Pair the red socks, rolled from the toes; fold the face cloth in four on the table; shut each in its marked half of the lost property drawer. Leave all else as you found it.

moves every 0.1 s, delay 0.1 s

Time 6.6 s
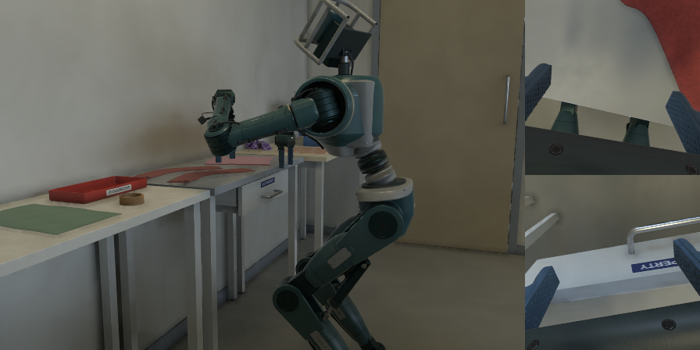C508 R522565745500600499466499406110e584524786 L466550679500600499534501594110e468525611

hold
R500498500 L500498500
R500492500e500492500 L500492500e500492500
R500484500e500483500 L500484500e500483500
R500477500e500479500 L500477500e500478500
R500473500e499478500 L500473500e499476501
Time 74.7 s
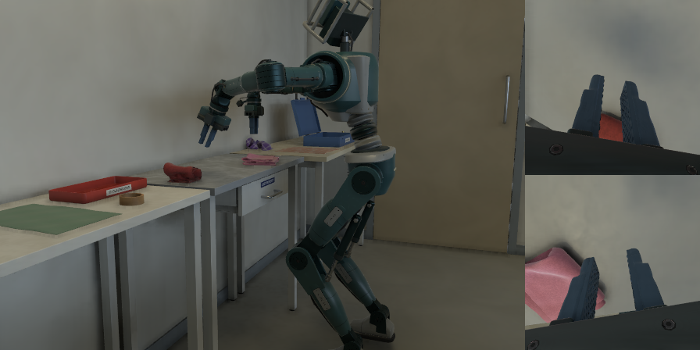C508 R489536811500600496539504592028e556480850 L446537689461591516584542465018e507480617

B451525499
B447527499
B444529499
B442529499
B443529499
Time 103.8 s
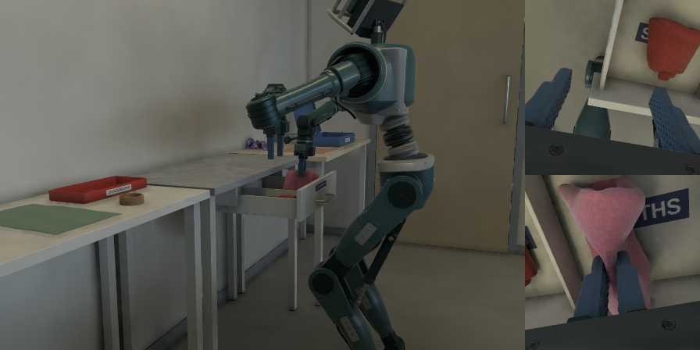C508 R538576737491599492538510592010e592496794 L510546664500600500538500592075e500505591

R509519521
R508518521
R508517519
R508516517
R505511513
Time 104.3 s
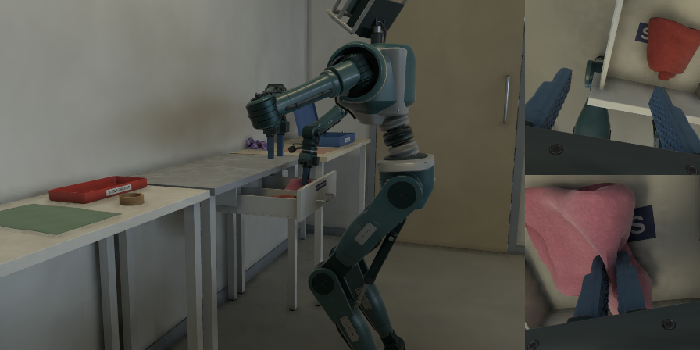C508 R543587749489599490537514592010e602497796 L510546664500600500538500592075e500505591

R503507509
R502504504500501500500
hold
hold
hold
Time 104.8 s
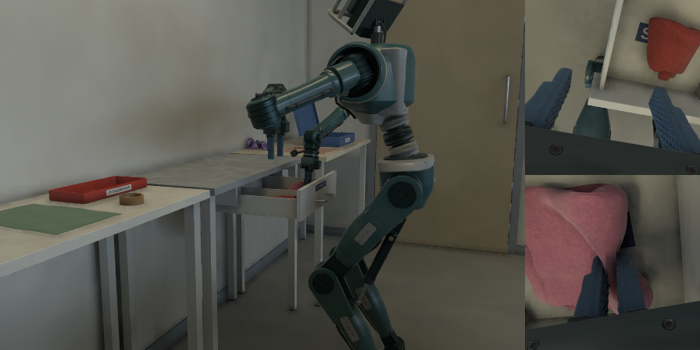C508 R545590753488599490538514592010e604497797 L510546664500600500538500592075e500505591

R500499500500500500523
hold
R499498500
R499497500
R500494501
R501488501
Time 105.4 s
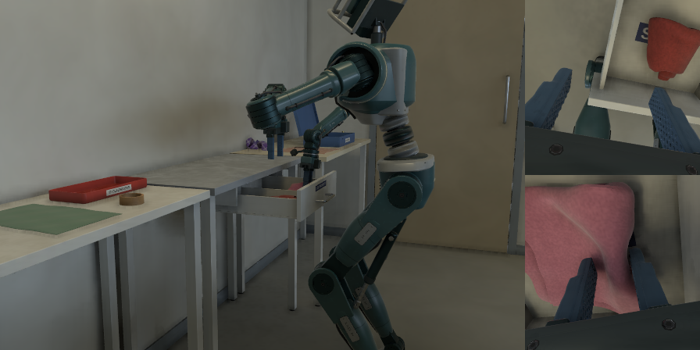C508 R545589753488599490537514592033e604497797 L510546664500600500538500592075e500505591

R501477502501500499500
R500468502502500498500
R496460500504500495500e494484503
R492454498505500493500e484482502
R485451495505500493500
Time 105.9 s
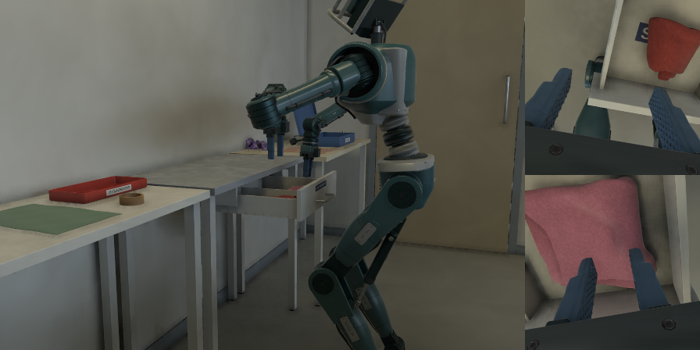C508 R544575754492599494538509592033e606491798 L510546664500600500539500592075e500505591

R479450493505500494500
R476453491
R475458490
R480469492
R486479495
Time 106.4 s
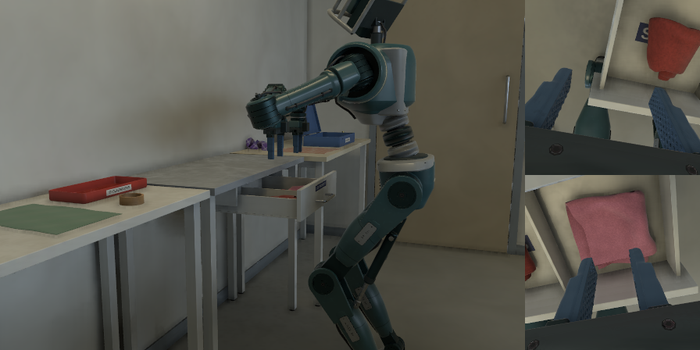C508 R533549750499600500539500592033e592483797 L510546664500600500538500592075e500505591

R493490498
hold
hold
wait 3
R500501500
hold
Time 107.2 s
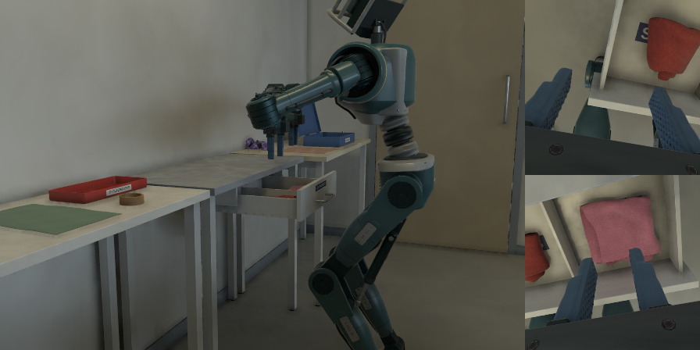C508 R529543748500600500539500592033e588481796 L510546664500600500538500592075e500505591

hold
hold
R507504501500500498478
R516510502499500497500
R528518503498500496500
R538523504497500494500
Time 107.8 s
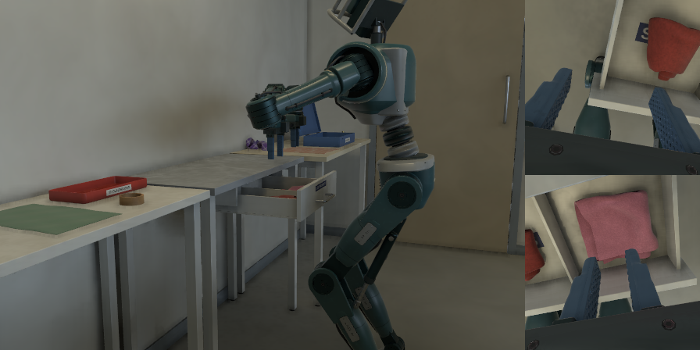C508 R533546749502600499539500592021e590482797 L510546664500600500538500592075e500505591

R544526505497500493500e529505505
R547526504497500493500e531504504
R550524502497500493500e533503503
R550520499497500493500
R550518496497500494500
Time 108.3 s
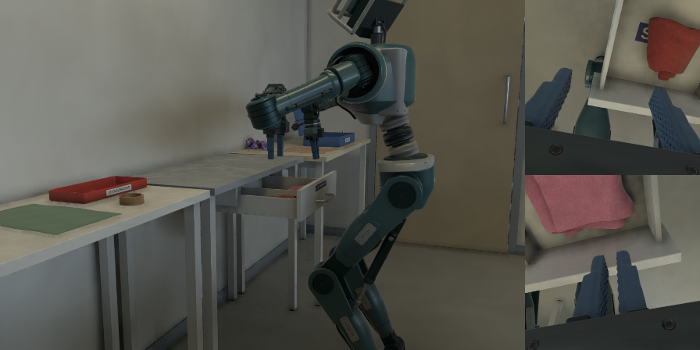C508 R557559751514599494539500592011e607485799 L510546664500600500538500592075e500505591

R548519494498500495500
R538524493
R526529494501500501500
R511529498502500504500
R499526501502500505500
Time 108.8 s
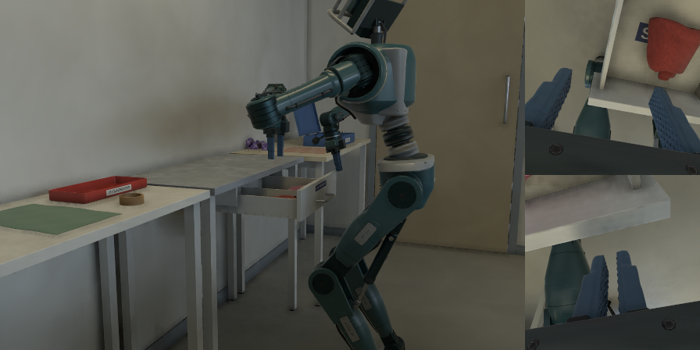C508 R579572748520598492539500592011e620488799 L510546664500600500538500592075e500505591

R488518505503500506500
R480511509503500508500
R472505512504500510500
R465502515505500512500e492499501
R458501519506500514500e491499501
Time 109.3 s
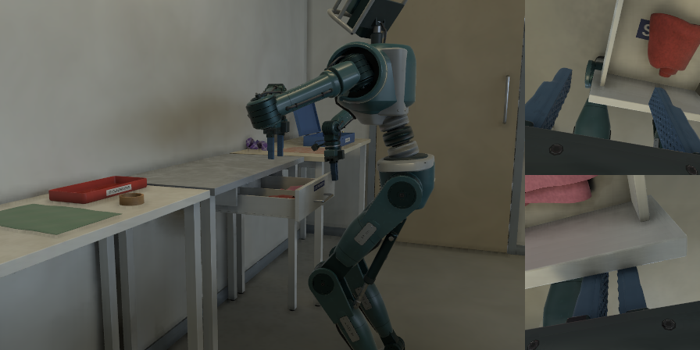C508 R572581751507600497539500592011e618491798 L510546664500600500538500592075e500505591

R454501521507501516500e490502500
R452500522508501517500e491504500
R452499521508500517500e489505499
R456499519506500514500e488504499
R461499517504500511500e488504499
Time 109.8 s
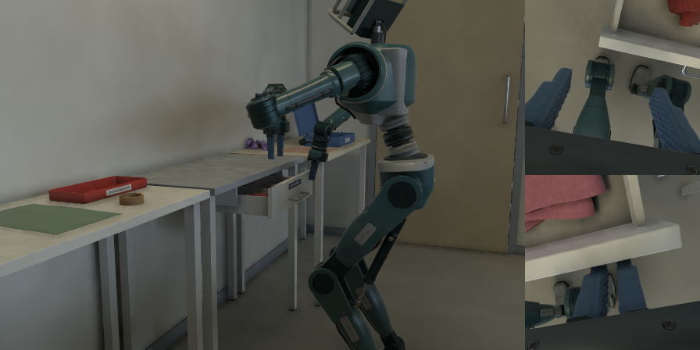C508 R548581762478597510539500592011e612492798 L510546664500600500538500592075e500505591

R467498514503500507500e488503499
R473498512502500504500e488502499
R478499509501500503500e489501499
R483500507
R487500505
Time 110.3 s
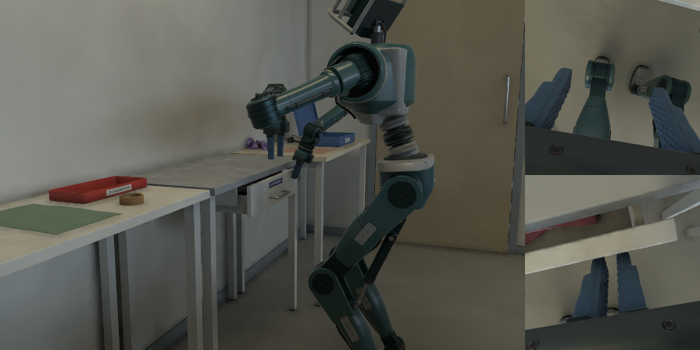C508 R532581768466593514539500592011e605494798 L510546664500600500539500592075e500505591

R490500504
R493500503
R496500502
R498500501
hold
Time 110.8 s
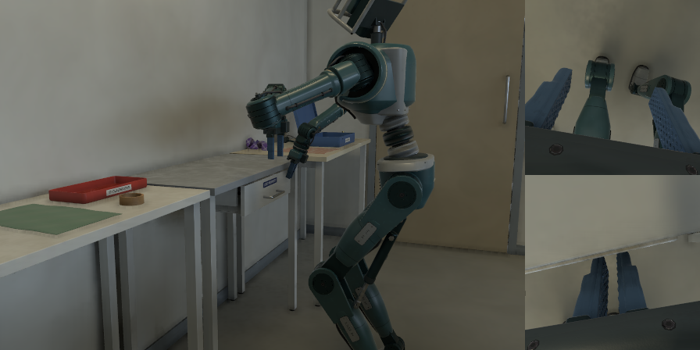C508 R526581771466593514539500592011e602494797 L510546664500600500538500592075e500505591

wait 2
R499500501
hold
R498500501
hold
R498500501
hold
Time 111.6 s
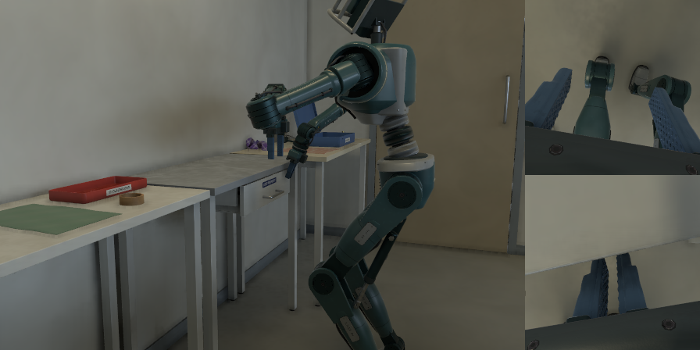C508 R525581771466593514538500592011e602494797 L510546664500600500538500592075e500505591

R498500501
R498500501
R498500501
hold
R499500501
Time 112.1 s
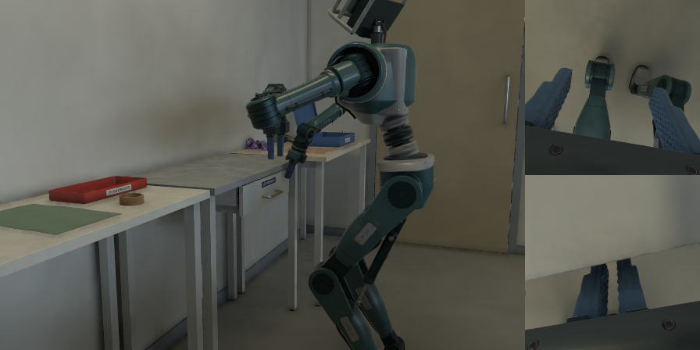C508 R525581771466593514539500592011e602494797 L510546664500600500538500592075e500505591

R498500501
R498500501
R498500501
hold
R498500501
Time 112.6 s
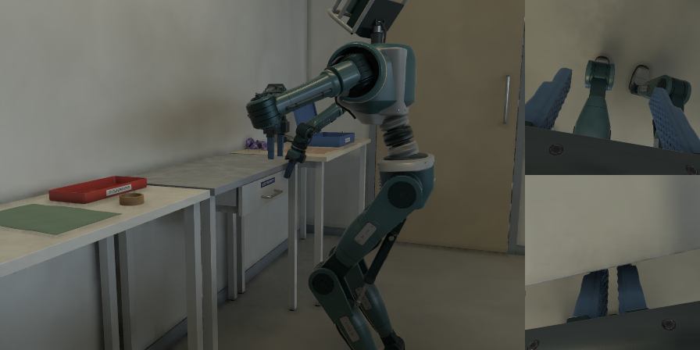C508 R524581771466593514539500592011e601494797 L510546664500600500538500592075e500505591

hold
R498500501
hold
R497500502
hold
R500500500
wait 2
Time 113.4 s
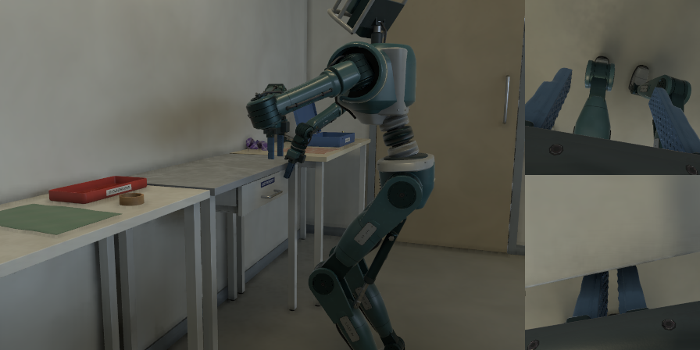C508 R524581771466593514538500592010e601494797 L510546664500600500538500592075e500505591

hold
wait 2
R505498498500500500540
R512494496500500499500
R520488492499500497500
R524480489498500496500
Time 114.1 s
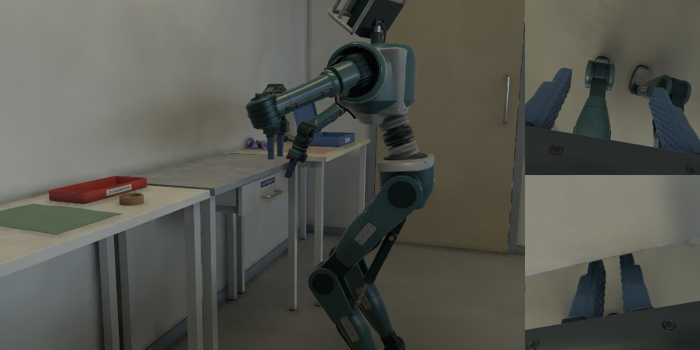C508 R526580771466593515539500592020e603494797 L510546664500600500538500592075e500505591

R524470489497500494500
R521460490496500492500
R516454492496500490500
R512454494495500489500
R508463496496500491500
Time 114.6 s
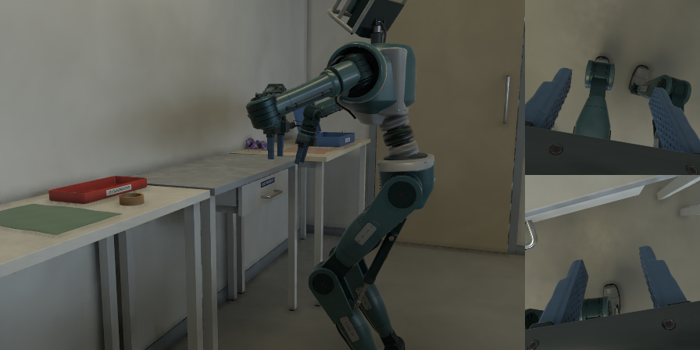C508 R538562766478597510539500592050e612486799 L510546664500600500538500592075e500505591

R506476497498499494500e499489501
R503488499
R501496500499500499500
hold
hold
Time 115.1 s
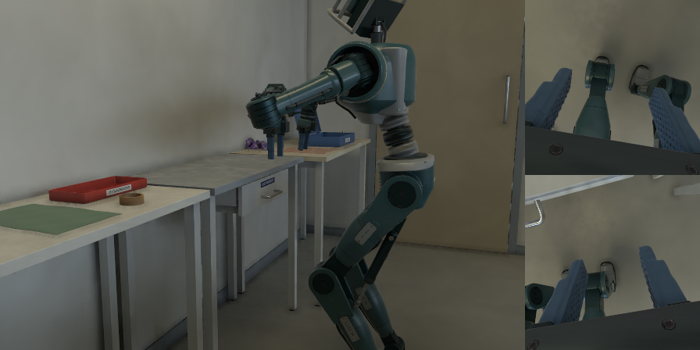C508 R541550765487599505538500592050e612481800 L510546664500600500538500592075e500505591

hold
hold
R499500500
hold
R499500500
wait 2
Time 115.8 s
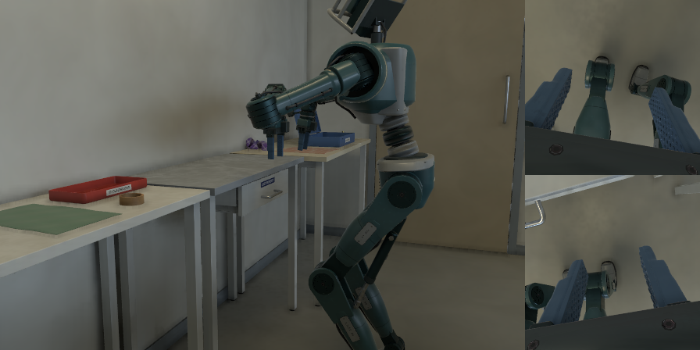C508 R540550765487599505539500592050e612481800 L510546664500600500538500592075e500505591

hold
hold
hold
hold
hold
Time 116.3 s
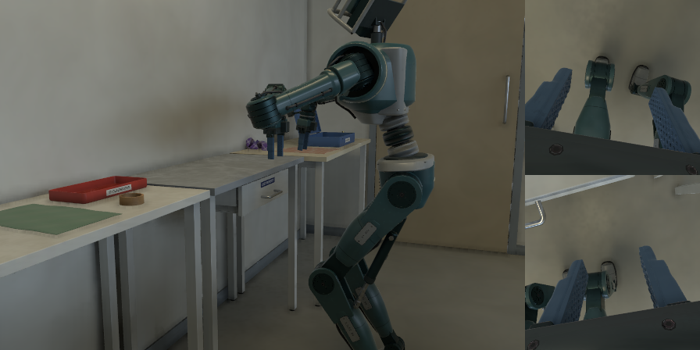C508 R540550765487599505539500592050e612481800 L510546664500600500538500592075e500505591

done
